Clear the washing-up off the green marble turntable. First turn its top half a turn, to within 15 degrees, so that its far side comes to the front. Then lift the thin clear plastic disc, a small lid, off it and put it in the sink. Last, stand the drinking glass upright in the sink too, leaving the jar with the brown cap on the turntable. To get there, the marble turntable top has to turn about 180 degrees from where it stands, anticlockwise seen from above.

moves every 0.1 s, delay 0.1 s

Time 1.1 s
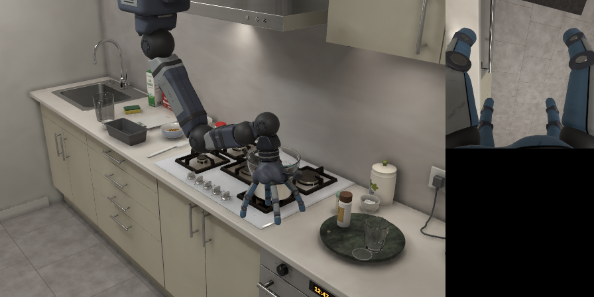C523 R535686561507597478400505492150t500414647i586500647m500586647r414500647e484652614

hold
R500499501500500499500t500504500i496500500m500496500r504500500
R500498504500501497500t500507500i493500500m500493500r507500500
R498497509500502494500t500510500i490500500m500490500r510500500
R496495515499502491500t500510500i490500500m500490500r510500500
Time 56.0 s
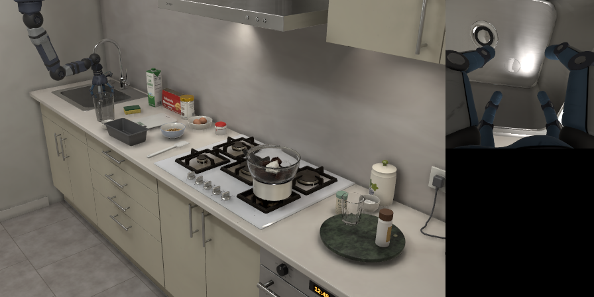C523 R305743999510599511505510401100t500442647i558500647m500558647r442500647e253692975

R518452504509503491500
R518451504509503491500
R518451504509503491500
R517451504509503490500
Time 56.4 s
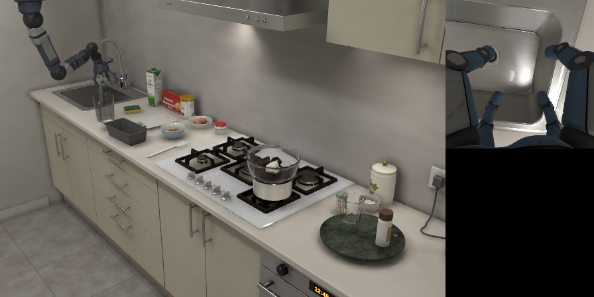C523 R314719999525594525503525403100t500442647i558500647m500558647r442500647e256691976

R516451502510503490500
R515451501510502490500
R514451502510502489500
R512452501509503489500
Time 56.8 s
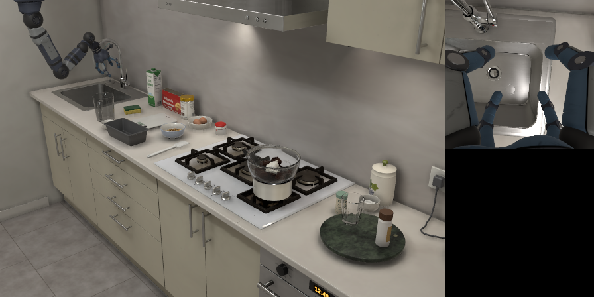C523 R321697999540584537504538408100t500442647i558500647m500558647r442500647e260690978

R511457500509503491500
R509464499508502492500
R506474499505501494500
R503484500503501496500
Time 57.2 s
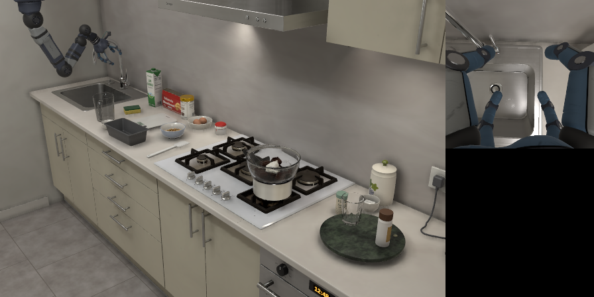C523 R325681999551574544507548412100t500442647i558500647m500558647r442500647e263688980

R502492500
hold
hold
hold
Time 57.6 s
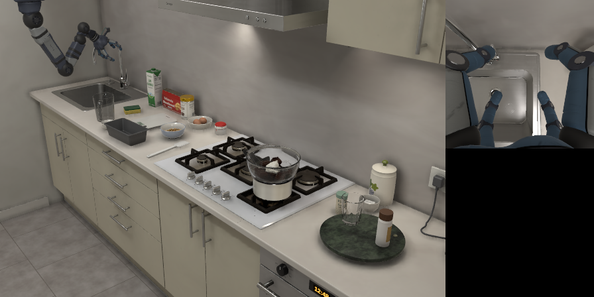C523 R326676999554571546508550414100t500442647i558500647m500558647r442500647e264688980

B500499500
B502495499
B503490497
B505485495
B507480493
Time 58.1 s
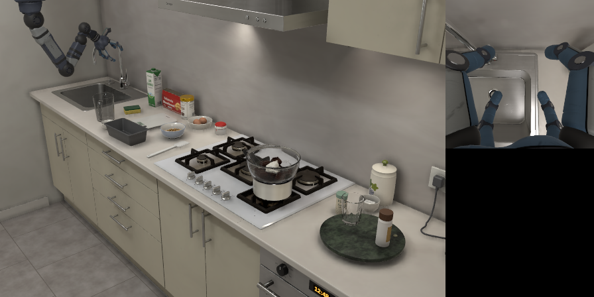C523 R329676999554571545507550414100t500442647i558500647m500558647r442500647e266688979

B508475492
B509471490
B511466489
B513462487
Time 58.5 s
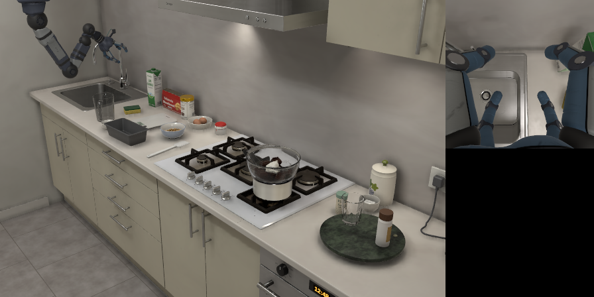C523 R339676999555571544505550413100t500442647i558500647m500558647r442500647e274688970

B514457486
B515453485
B516450484
B517446482
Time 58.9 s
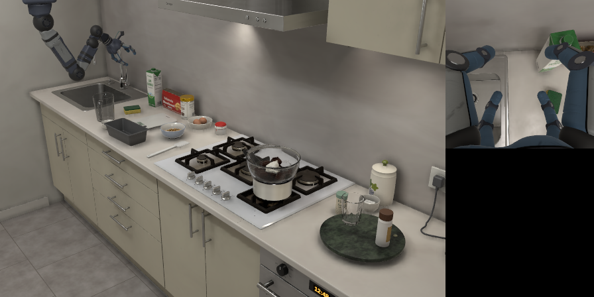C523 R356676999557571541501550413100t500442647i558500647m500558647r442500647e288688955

B518443481
B519440480
B520437480
R500500500 B520435479
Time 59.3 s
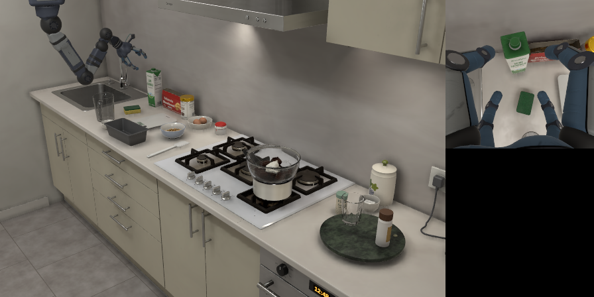C523 R376676975559571538496550413100t500442647i558500647m500558647r442500647e306688934

B521433478
B522432477
B522431477
B522430477
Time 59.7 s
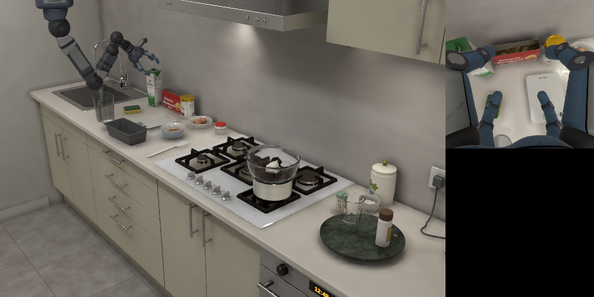C523 R399676943562571534490550414100t500442647i558500647m500558647r442500647e325688907

B522429477
B522428477
B522429477
B522430477
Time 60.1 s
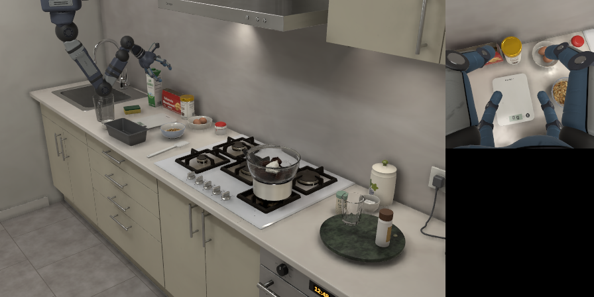C523 R422676903564571529483550415100t500442647i558500647m500558647r442500647e348688870

B522431477
B522432478
B521434479
B520436479
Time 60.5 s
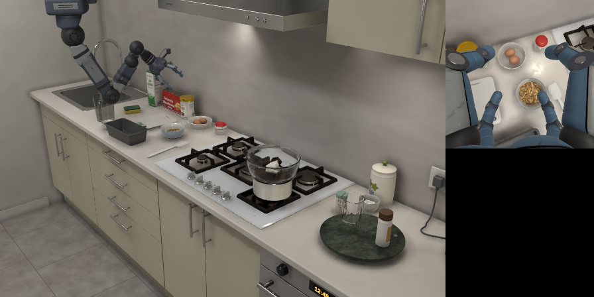C523 R437676873566571525478550416100t500442647i558500647m500558647r442500647e360688847

B519439480
B519441481
B518444482
B517448482
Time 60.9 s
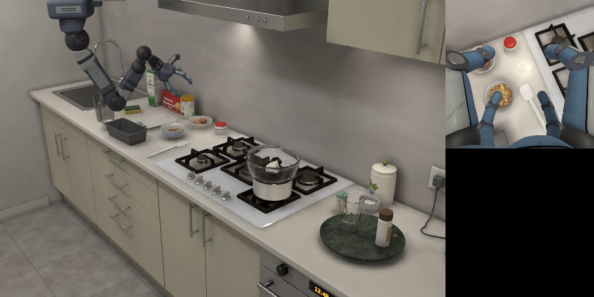C523 R451676841567571521473550418100t500442647i558500647m500558647r442500647e372688819

B516451484
B514455485
B513459487
B512464488
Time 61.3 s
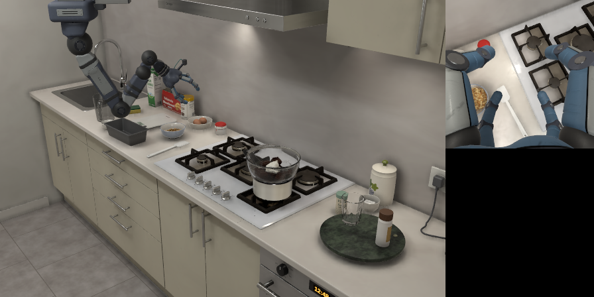C523 R461676815568571518469550419100t500442647i558500647m500558647r442500647e381688796

B511468489
B509473491
B507477493
B506482494
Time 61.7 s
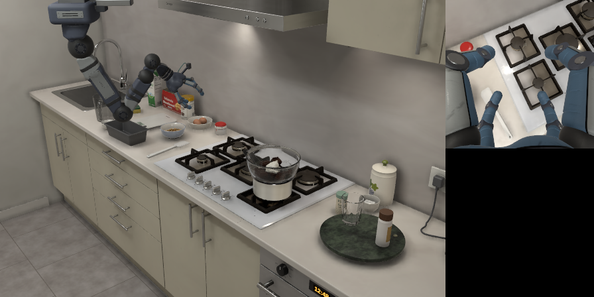C523 R466676798569571516467550420100t500442647i558500647m500558647r442500647e386688781

B504487496
B503493497
B501497499
B503497499
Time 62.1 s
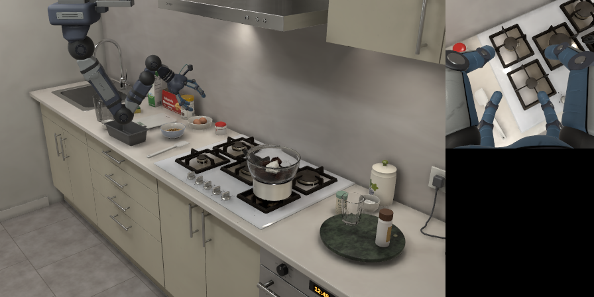C523 R468676792569571515466550420100t500442647i558500647m500558647r442500647e388688775

B508493497
B514488495
B520483493
B525479491
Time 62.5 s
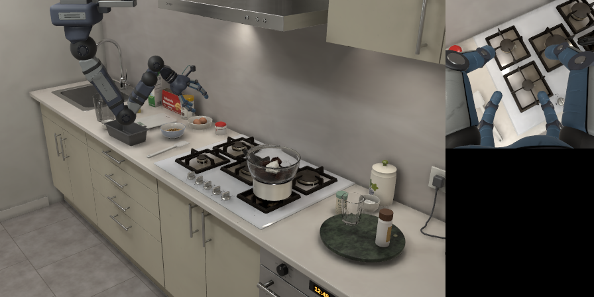C523 R472676787569571514465550421100t500442647i558500647m500558647r442500647e391688771

B530475489
B534471487
B539467486
B542463485
